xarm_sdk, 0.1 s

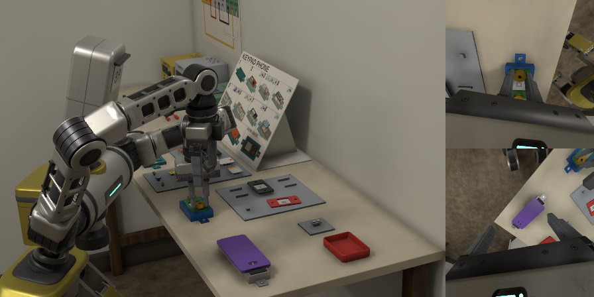R 386 -117 235, 0 0 -100, 0 100 0, 110. L 296 118 41, 0 0 -100, -91 -42 0, 23. Base. Camera 812 -1578 873, -24 90 -36, 97 24 -5
right.set_servo_cartesian([386.2, -116.8, 234.9, 180.0, 0.0, 179.9])
right.set_gripper_position(850)
left.set_servo_cartesian([295.9, 118.2, 41.5, 180.0, 0.1, -65.3])
left.set_gripper_position(179)
base.move(0.0, 0.0, 0.0)

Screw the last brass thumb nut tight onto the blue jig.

right.set_servo_cartesian([386.1, -116.8, 235.0, 180.0, 0.0, 179.9])
left.set_servo_cartesian([295.9, 118.2, 41.5, 180.0, 0.1, -64.8])
left.set_gripper_position(295)
base.move(-0.1, 0.0, 0.0)
